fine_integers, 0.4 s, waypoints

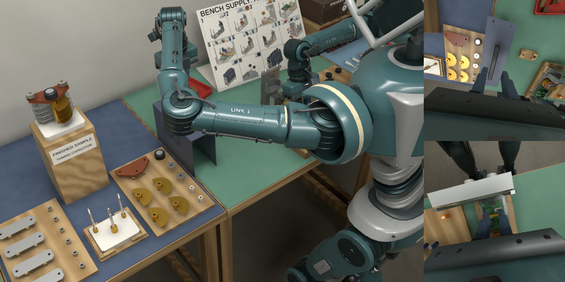R 321 5 97, -26 -1 -96, 0 100 -1, 18. L 502 330 242, 0 0 -100, 0 -100 0, 30. Base. Camera -458 839 1001, 63 -40 -67, -57 -82 -4
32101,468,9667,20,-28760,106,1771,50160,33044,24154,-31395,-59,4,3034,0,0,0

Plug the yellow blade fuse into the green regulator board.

31895,1580,7867,-43,-28798,-39,33,50132,33070,24145,-31404,-4,10,3034,-31,0,1
